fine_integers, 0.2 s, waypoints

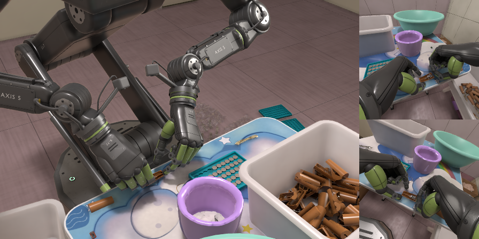R 337 -221 21, 3 35 -94, 100 -8 1, 0, tips 17 40 106, 19 51 108, 6 43 69, -10 41 61, -21 40 55. L 340 -168 29, -12 -58 -80, -98 20 -1, 12, tips 15 -28 124, 15 -65 125, 6 -44 74, -10 -40 66, -21 -39 59. Camera 827 -602 624, -57 57 -59, 71 71 0
33721,-22059,2115,-21101,-19538,-3915,0,1749,3981,10624,1919,5111,10797,636,4349,6869,-965,4122,6069,-2142,4012,5498,34035,-16783,2874,16404,-20129,5480,1163,1484,-2771,12439,1528,-6488,12539,608,-4380,7427,-994,-4005,6602,-2134,-3909,5939

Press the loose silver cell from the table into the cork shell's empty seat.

33635,-22050,2141,-21102,-19538,-3914,2,1749,4081,10524,1919,5011,10697,628,4338,6930,-971,4126,6089,-2089,4021,5552,34039,-16779,2868,16404,-20131,5480,1139,1488,-2815,12399,1499,-6550,12546,601,-4369,7425,-996,-4006,6618,-2112,-3912,5971
